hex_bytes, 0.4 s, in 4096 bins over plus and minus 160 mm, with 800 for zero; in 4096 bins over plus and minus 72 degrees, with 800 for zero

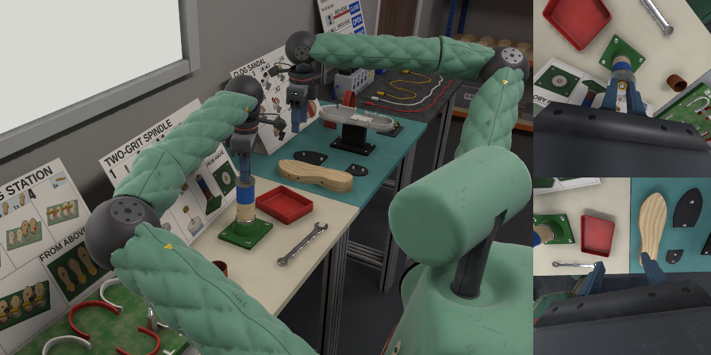R 95 602 1336, 0 100 0, 33 0 94, 64. L -47 650 1137, 0 100 0, -15 0 -99, 16. Camera 1681, 0 50 86, 100 -1 0

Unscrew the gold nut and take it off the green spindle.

8027FF8008008008006BD7FE7FB7FE8077FA2ABECA
